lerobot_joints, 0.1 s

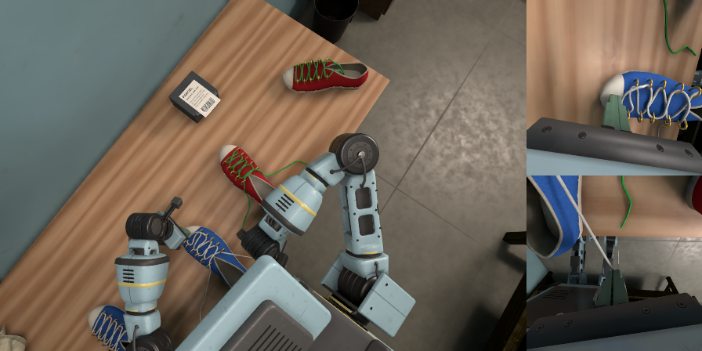R joints 151 48 -106 139 126 -79 68, 276 -168 112, -34 6 -94, 23 -96 -14, 1. L joints 118 -6 -80 49 98 -98 -41, 551 -70 50, -29 -14 -95, -95 14 27, 0. Torso joints 314. Base. Camera 350 -181 1175, 10 -16 -98, -80 -60 1
{"right_j1.pos": 150.6, "right_j2.pos": 48.5, "right_j3.pos": -105.8, "right_j4.pos": 138.7, "right_j5.pos": 126.1, "right_j6.pos": -78.7, "right_j7.pos": 67.7, "right_grip.pos": 1, "left_j1.pos": 118.3, "left_j2.pos": -5.7, "left_j3.pos": -79.6, "left_j4.pos": 49.2, "left_j5.pos": 97.8, "left_j6.pos": -97.9, "left_j7.pos": -40.8, "left_grip.pos": 0, "t1.pos": 314.0, "forward.pos": 0.0, "left.pos": 0.0, "turn_left.pos": 0.0}

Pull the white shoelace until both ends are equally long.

{"right_j1.pos": 149.9, "right_j2.pos": 46.3, "right_j3.pos": -106.1, "right_j4.pos": 137.6, "right_j5.pos": 127.2, "right_j6.pos": -79.1, "right_j7.pos": 68.4, "right_grip.pos": 0, "left_j1.pos": 118.0, "left_j2.pos": -5.6, "left_j3.pos": -79.8, "left_j4.pos": 49.4, "left_j5.pos": 97.4, "left_j6.pos": -97.4, "left_j7.pos": -40.9, "left_grip.pos": 0, "t1.pos": 313.8, "forward.pos": 0.0, "left.pos": 0.1, "turn_left.pos": 0.0}
